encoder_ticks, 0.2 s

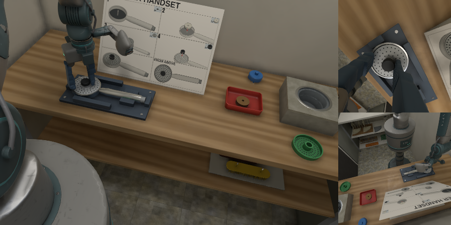R joints 2 45 113 -1 23 149, 527 -17 50, -1 -1 -100, 49 -87 0, 50. Torso joints 266. Base. Camera -133 -234 642, 67 -7 -74, -1 -100 9
2069,2560,3328,2039,2305,3748,50,266,0,0,2048

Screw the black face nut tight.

2070,2560,3326,2039,2306,3748,50,266,0,0,2048
